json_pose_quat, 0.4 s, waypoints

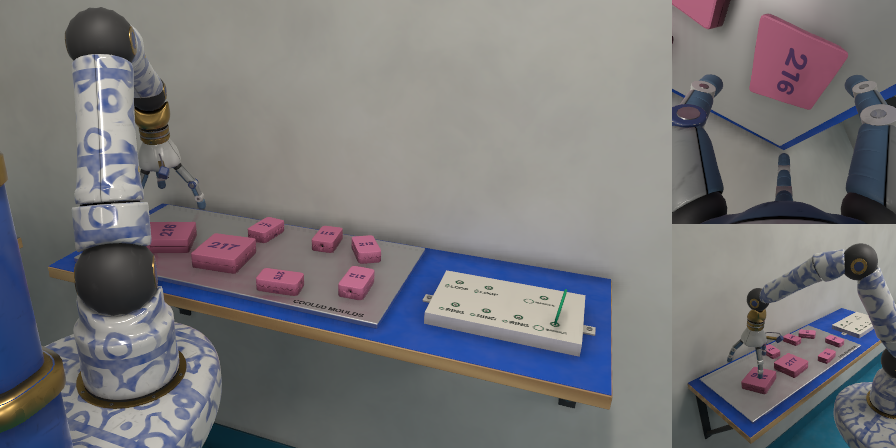R 494 250 92, 16 7 -98, -23 97 3, 142, tips 0 -80 146, 69 40 147, -69 40 146. Base. Camera -530 -577 584, 85 35 -40, 38 -92 0
{"arm": {"position": [0.494, 0.250, 0.092], "rotation": [0.084, -0.114, 0.990, 0.024], "gripper": 0.142, "thumb": [0.000, -0.080, 0.146], "index": [0.069, 0.040, 0.147], "middle": [-0.069, 0.040, 0.146]}, "base": [0.000, 0.000, 0.000]}

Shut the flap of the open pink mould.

{"arm": {"position": [0.483, 0.245, 0.093], "rotation": [0.044, 0.235, 0.971, 0.031], "thumb": [0.000, -0.079, 0.146], "index": [0.068, 0.040, 0.147], "middle": [-0.069, 0.040, 0.147]}}
